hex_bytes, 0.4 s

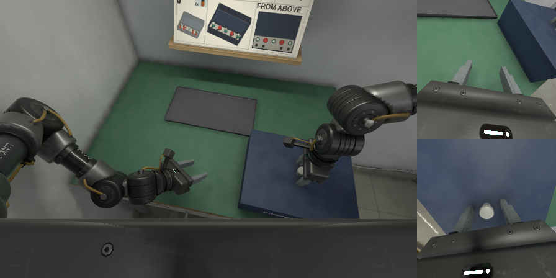R 293 592 220, 0 100 0, 22 0 97, 60. L -39 639 250, 67 58 47, 66 -18 -73, 62. Base. Head 0 60. Camera 689, 0 87 50, 100 0 0

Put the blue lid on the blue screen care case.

7F980B6BB8008008007468008008008008008006FC800800800800800
